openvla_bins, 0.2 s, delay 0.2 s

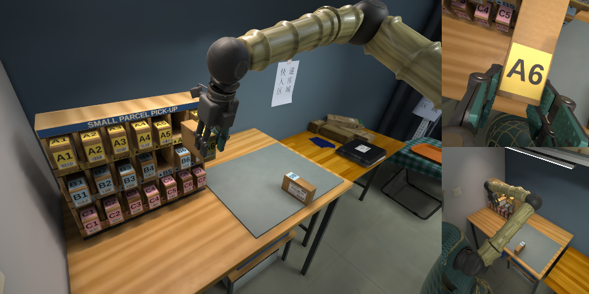R -30 -8 586, -19 71 68, 81 -27 52, 42. Base. Camera 649, 4 -86 -51

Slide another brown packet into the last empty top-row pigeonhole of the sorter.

116 119 143 128 128 128 87 128 128 128
